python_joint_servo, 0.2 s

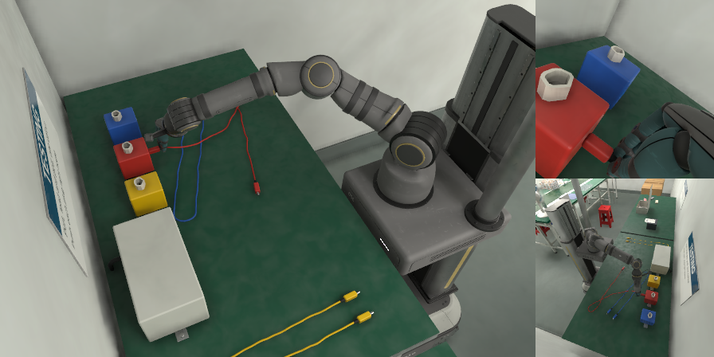R joints -126 -64 -127 61 -88 63 101, 577 -356 46, 23 0 -97, 0 -100 0, 0, tips 11 34 105, 15 47 106, 4 43 105. Torso joints 461. Base. Camera 652 544 940, -25 -59 -77, -92 40 -1
arm.servo_j([-2.191, -1.111, -2.211, 1.061, -1.529, 1.098, 1.762])
arm.gripper.move(0.000)
arm.move_thumb(0.011, 0.034, 0.105)
arm.move_index(0.015, 0.047, 0.106)
arm.move_middle(0.004, 0.043, 0.105)
torso.move(0.461)
base.move(0.000, 0.000, 0.000)

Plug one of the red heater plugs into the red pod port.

arm.servo_j([-2.183, -1.104, -2.209, 1.079, -1.531, 1.086, 1.771])
arm.move_thumb(0.013, 0.035, 0.102)
arm.move_index(0.017, 0.047, 0.104)
arm.move_middle(0.004, 0.049, 0.104)
